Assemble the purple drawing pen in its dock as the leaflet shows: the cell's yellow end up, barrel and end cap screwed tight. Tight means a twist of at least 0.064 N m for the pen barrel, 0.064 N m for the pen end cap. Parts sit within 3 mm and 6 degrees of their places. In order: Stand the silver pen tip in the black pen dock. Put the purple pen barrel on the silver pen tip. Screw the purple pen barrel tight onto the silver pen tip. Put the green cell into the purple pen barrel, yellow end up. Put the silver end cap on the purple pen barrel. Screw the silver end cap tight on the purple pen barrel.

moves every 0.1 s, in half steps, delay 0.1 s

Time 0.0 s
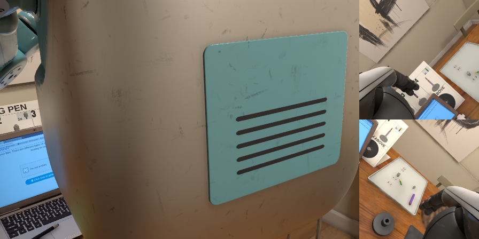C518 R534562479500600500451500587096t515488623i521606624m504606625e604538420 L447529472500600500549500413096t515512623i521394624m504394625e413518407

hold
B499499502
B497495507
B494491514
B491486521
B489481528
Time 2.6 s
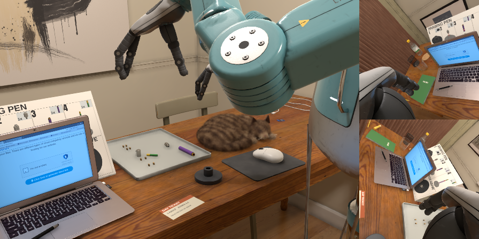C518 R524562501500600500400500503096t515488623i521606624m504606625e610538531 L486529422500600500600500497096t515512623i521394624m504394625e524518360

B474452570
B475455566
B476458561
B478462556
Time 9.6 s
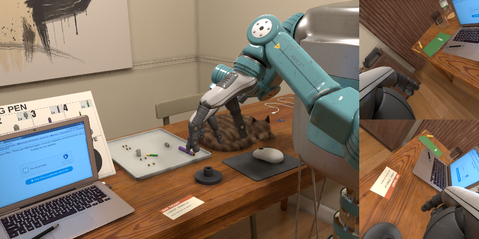C518 R513603505507600503410508457072t515488623i515605624m506544574e574572570 L516564417500600500590500543096t515512623i521394624m504394625e571548372

R470498543509502494500t500512501i500484497 L508542498518514514500e545528451
R459498558510502491500t500512501i500488494 L510556499524520521500e568546445
R448500578512502489500t500510500i500490487 L520574499526528528500e603578442
R441500592511502487500i501489485 L533584500528534536500e636588442
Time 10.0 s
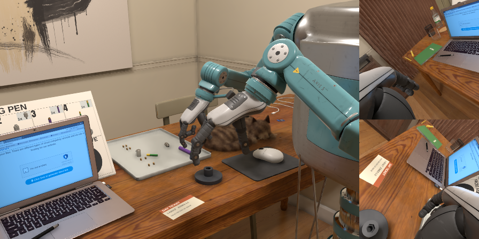C518 R505603515512599509410515458051t515499625i515586621m506544574e570568573 L517574418488598515594507532096t515512623i521394624m504394625e580554363

R439504601507502488500i501489489 L548586502525538539500
R442506604501504487500t500500497i501490494 L561582503519540542500
R448510609495504489500t500504493i501491498 L575576509513542542500
R450512610490504492500t501510486i501495500 L584568513511544541500
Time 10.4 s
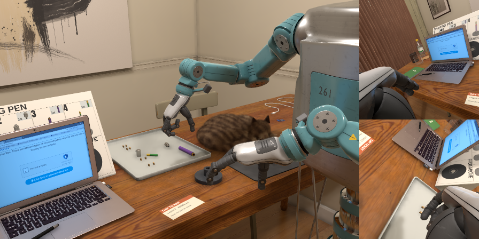C518 R493603537522597511412525461039t515504624i517573608m506544574e566562576 L527591419468588536595531508096t515512623i521394624m504394625e611569352

R453516612482504496500t501512483i501495500 L580554514507540535500
R455522613475504498500t500510487 L570542513505534528500
R459532612469504506500t500509494i500497500 L555530512503528518500
R464540607466506511500t501509498 L540522510503520512500
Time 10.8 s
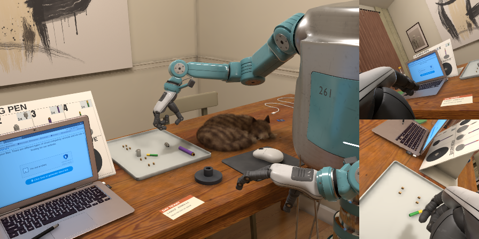C518 R483607560525597495411521459023t516518607i518567608m506544574e563560577 L543601423460578549584552485096t515512623i521394624m504394625e635570348

R472546590468506512500t501503500 L529514507503514510500
R479548570472504513500t500502499i500496498m500500498 L519510503502510508500
R487546545482502511500t500502500i500499500m501500500
R494542524491502506500t501504500m500500501
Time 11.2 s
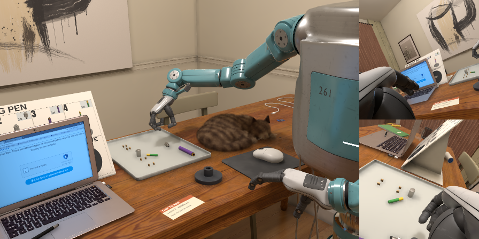C518 R477616576516594471409503459016t517523606i518565607m506544573e555561573 L549604424460574554578558478096t515512623i521394624m504394625e641569348

R498534509t501503500m500500501
R501524502t501503499i501497499m500500499
R500512500t500502500i500501500m499500500
R500504500t500501500m500500501
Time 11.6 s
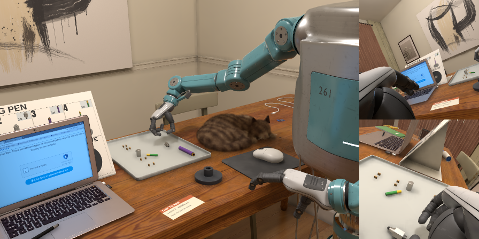C518 R477622578514594469408500460011t518527606i518564607m506543574e550562570 L548604424460574554578558478096t515512623i521394624m504394625e641569347

R500502500500500500500m500500501
hold
hold
R504508493
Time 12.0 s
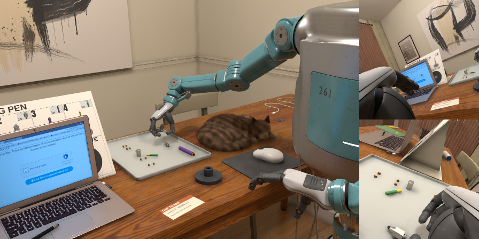C518 R477623578514594469408500460012t517528606i518566608m506543575e549562569 L548604424460574554578558478096t515512623i521394624m504394625e641569347

R510518483
R511528479
R509532481
R507530488
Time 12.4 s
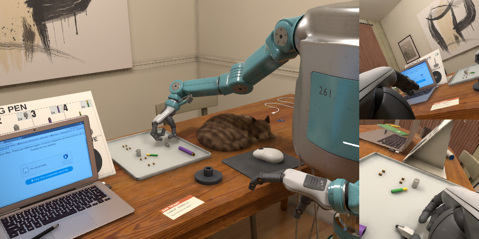C518 R478627575514594469408500460012t517528606i518566608m506543575e552565569 L548604424460574554578558478096t515512623i521394624m504394625e641569347

R503524495
R499516498
R500512500
hold
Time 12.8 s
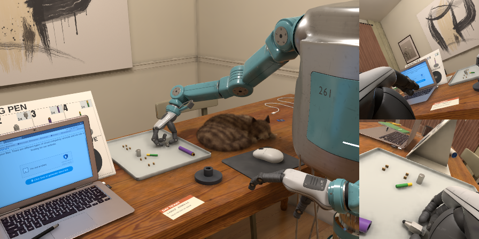C518 R479632574514594469408500460012t517528606i518566608m506543575e552567567 L548604424460574554578558478096t515512623i521394624m504394625e641569347

hold
hold
Rt500505500i500495500
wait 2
Ri501495500
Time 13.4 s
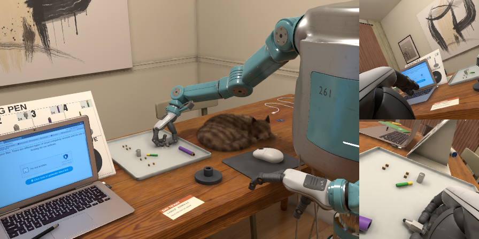C518 R479632574514594469408500460007t518531606i518563608m506543574e551567567 L548604424460574554578558478096t515512623i521394624m504394625e641569347

Ri501495500
Rt500497500i500499500
Rt500501498i500497498m500500498
Rt501506497i501494496m500500497
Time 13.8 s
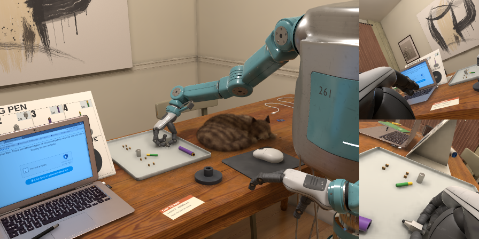C518 R479632574514594469408500460005t517532607i518560608m506543574e551567567 L548604424460574554578558478096t515512623i521394624m504394625e641569347

Rt501510495i502492495m500500497
Rt501509496m500500497
R499498498t501508497i501493498m500500497
R499494498t501505499i500496500m500500497
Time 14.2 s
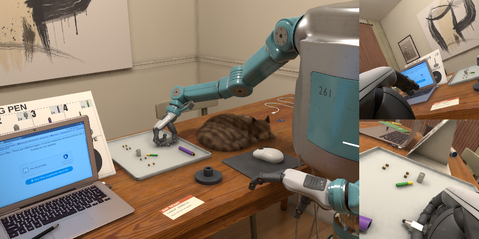C518 R479632574514594469408500460002t518533605i519558606m506543571e551567567 L548604424460574554578558478096t515512623i521394624m504394625e641569347

R500488500t501503499i500497500m500500497
R500482500m500500497
R500480500m500500497
R500476500m500500497
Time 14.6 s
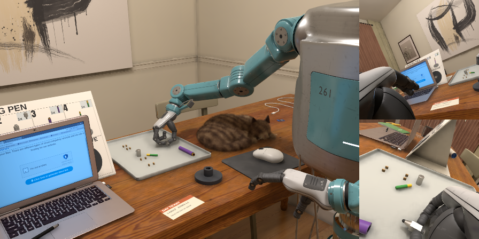C518 R479630574514594469408500460003t518533606i519559607m506544567e553567568 L548604424460574554578558478096t515512623i521394624m504394625e641569347

R500480500
R500490500m500501498
hold
hold
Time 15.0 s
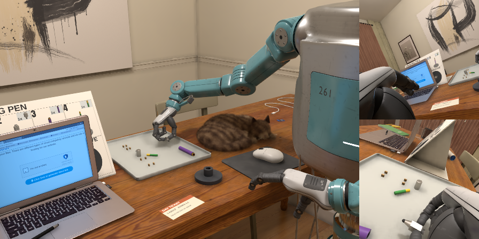C518 R479626574514594469408500460003t518533606i519559607m506544564e554566569 L548604424460574554578558478096t515512623i521394624m504394625e641569347

R500484500
R499468498502500501500
R495456487516502506500
R491450473530502511500
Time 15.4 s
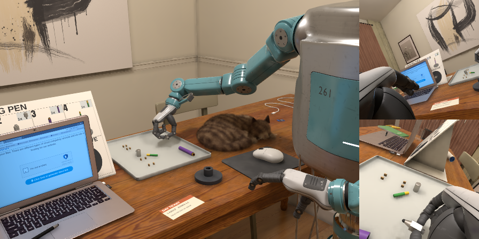C518 R479623573513594470408500460003t518533606i519559607m506545564e556566570 L548604424460574554578558478096t515512623i521394624m504394625e641569347

R493448456543504516500
R496454443552504517500m500501499
R508462428555504521500t500504497
R519468416556504523500t500506497i500495498e540514496
